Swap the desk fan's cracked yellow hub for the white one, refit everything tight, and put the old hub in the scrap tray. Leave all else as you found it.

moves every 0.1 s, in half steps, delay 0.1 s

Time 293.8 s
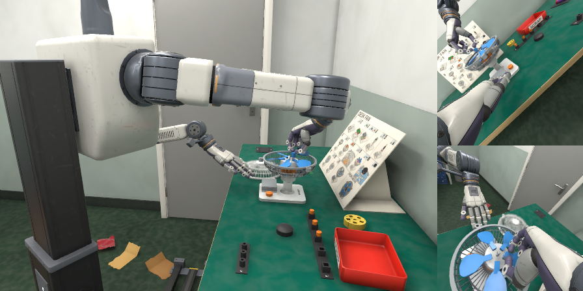C517 R567586500475596487462503592002t518534607i520556608m506545562r490543556l478541551e558524413 L505615513508600497406509532029t556396574i526359600m504347602r482355597l460378585e398580531

hold
hold
R500504500
R502506501
R503510499499500502500
R500510500e499496502
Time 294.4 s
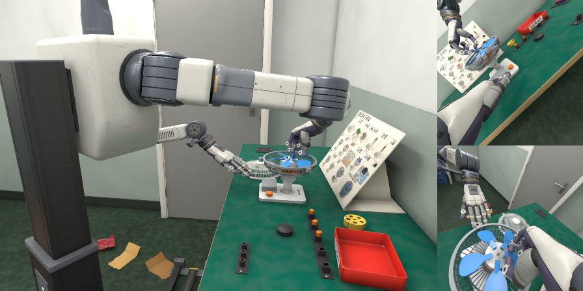C517 R567587500475596486462504592002t518534607i520556608m506545562r490543556l478541551e558525414 L505615513508600497406509532029t556396574i526359600m504347602r482355597l460378585e398580531

R498510499
R500508500
R500510500
R500512500
hold
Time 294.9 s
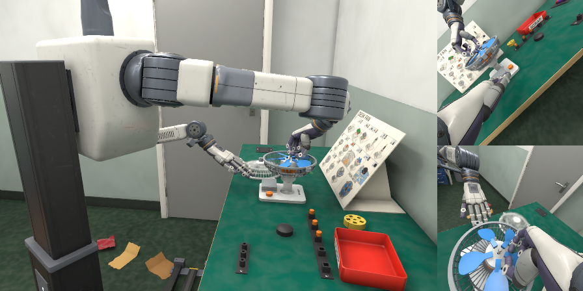C517 R567589500474596486462504592002t518534607i520556608m506545562r490543556l478541551e558525415 L505615513508600497406509532029t556396574i526359600m504347602r482355597l460378585e398580532

R500504500
hold
hold
Rt501504499i500496498
R500498500t501500500i500499500
Rt500498500i500502500
